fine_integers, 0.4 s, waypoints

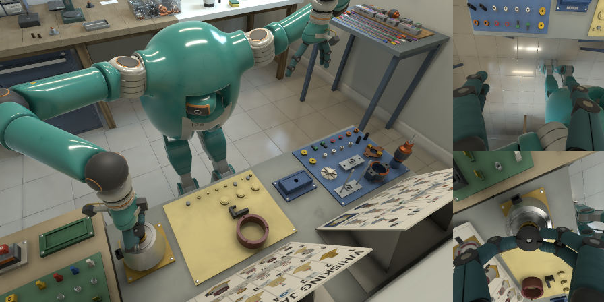R 487 -346 108, 0 -1 -100, -96 30 0, 30, tips 0 -25 129, 12 23 130, -12 22 130. L 258 314 274, 0 0 -100, 0 -100 0, 126, tips 0 75 145, 12 -74 147, -12 -74 147. Base. Camera 849 -295 709, -61 32 -72, 46 89 1
48713,-34612,10756,18606,-25229,25,3049,0,-2486,12855,1152,2332,12995,-1151,2213,13037,25831,31386,27410,-31410,-23,67,12610,0,7514,14545,1151,-7403,14656,-1152,-7404,14655,0,0,0

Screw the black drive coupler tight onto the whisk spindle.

48794,-34641,10656,12631,-28689,21,1559,0,-1820,12583,1152,1759,12829,-1152,1682,12844,25860,31377,27425,-31410,-23,71,12610,0,7514,14545,1151,-7403,14656,-1152,-7404,14655,-2,2,0
